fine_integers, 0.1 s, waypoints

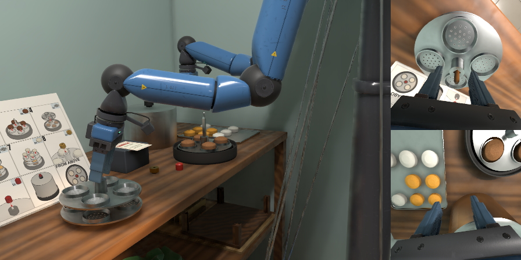R 515 -331 162, 0 0 -100, 9 100 0, 57. L 527 362 105, 27 5 -96, -19 98 0, 52. Base. Camera 55 1144 398, 28 -94 -22, -96 -28 -4
51511,-33126,16156,-1394,-31363,43,5724,52677,36164,10491,-2668,28543,436,5223,0,0,0

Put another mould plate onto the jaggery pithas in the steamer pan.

51488,-33104,16168,-1398,-31385,36,5724,52794,36237,8263,-2789,28540,430,5223,27,30,-6
